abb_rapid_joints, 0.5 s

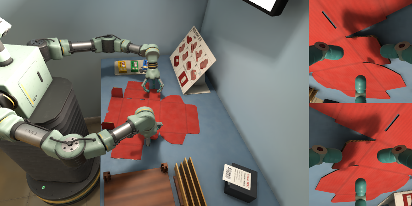R joints 87 22 -86 62 -108 88 103, 650 -91 50, 10 34 -94, -1 94 34, 54, tips 0 -36 134, 30 17 136, -29 17 135. L joints 82 32 -76 57 -115 99 81, 655 221 51, 9 -34 -94, 5 94 -34, 56, tips 0 39 136, 30 -17 136, -30 -17 136. Torso joints 287. Base. Camera 651 -631 870, 1 67 -74, 100 4 5
T_ROB_R: MoveAbsJ [86.7,22.2,-86.2,62.2,-108.0,87.7,103.1], vmax, fine, tool0;
T_ROB_R: g_MoveTo 53.9;
T_ROB_R: Set_thumb [0.0,-36.4,133.8];
T_ROB_R: Set_index [29.7,17.2,135.5];
T_ROB_R: Set_middle [-29.4,17.3,135.5];
T_ROB_L: MoveAbsJ [82.5,32.0,-75.6,57.0,-115.0,98.6,81.1], vmax, fine, tool0;
T_ROB_L: g_MoveTo 56.0;
T_ROB_L: Set_thumb [0.0,38.9,136.2];
T_ROB_L: Set_index [30.0,-17.2,135.6];
T_ROB_L: Set_middle [-30.0,-17.0,135.8];
Set_torso [286.8];
Set_base [0.0,0.0,0.0];

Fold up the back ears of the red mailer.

T_ROB_R: MoveAbsJ [91.1,13.2,-87.9,57.6,-109.0,91.0,106.9], vmax, fine, tool0;
T_ROB_R: g_MoveTo 49.4;
T_ROB_R: Set_thumb [0.0,-29.5,132.6];
T_ROB_R: Set_index [30.0,17.2,135.6];
T_ROB_R: Set_middle [-29.6,17.6,135.6];
T_ROB_L: MoveAbsJ [86.7,26.3,-77.6,59.8,-117.5,101.1,89.6], vmax, fine, tool0;
T_ROB_L: g_MoveTo 50.3;
T_ROB_L: Set_thumb [0.0,29.4,134.4];
T_ROB_L: Set_index [30.3,-17.3,135.7];
T_ROB_L: Set_middle [-30.3,-17.1,135.9];
Set_base [0.1,0.1,0.0];
